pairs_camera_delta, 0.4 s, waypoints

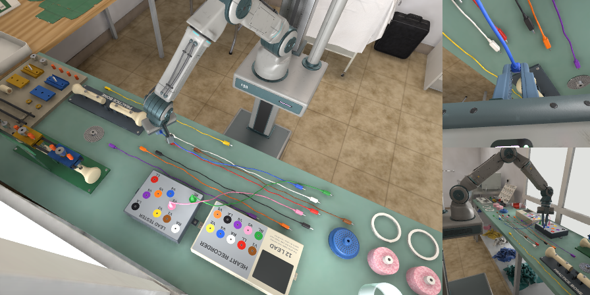R -234 -66 961, -21 26 94, -82 48 -32, 12. Base. Camera 958, 5 -51 -86

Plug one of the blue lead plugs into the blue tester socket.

position x=+16 y=+52 z=-49 rotation rx=-19.4 ry=+15.7 rz=+7.6 grip=-12 | base forward=+0 left=+0 turn_left=+0.0
